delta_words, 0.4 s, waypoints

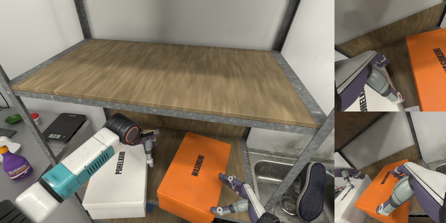R 161 557 299, -84 38 37, 38 -6 92, 93, tips 14 -10 122, 21 103 119, 4 105 123, -13 106 120, -28 101 98. L -54 558 452, 28 94 -17, -3 -17 -98, 93, tips 15 10 122, 21 -104 119, 4 -105 123, -12 -106 119, -28 -102 98. Camera 720, 0 62 78, 100 0 0

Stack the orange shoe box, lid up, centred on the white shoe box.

R right 31 down 37 near 13 cw 1 tipleft 6t500500500r500500500l500500500 L right 37 down 52 near 6 tipaway 2 cw 14 tipright 1t500499499i500500500r500500500l500500500
